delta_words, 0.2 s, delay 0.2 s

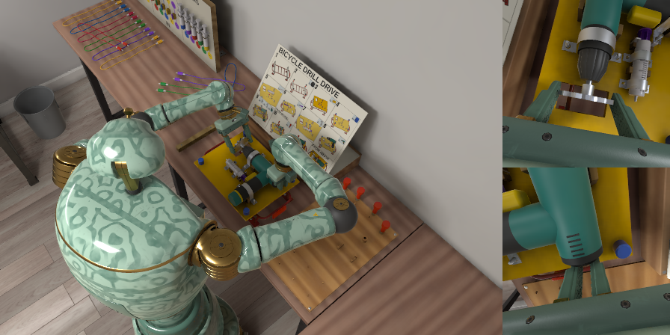R 103 1246 777, 0 100 0, 78 0 63, 12. L -40 1248 948, 33 85 -41, -78 0 -63, 70. Base. Camera 1349, 0 83 56, 100 0 0

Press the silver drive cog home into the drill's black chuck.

R right 0 L right 3 near 4 tipaway 0 close 10 B500500500
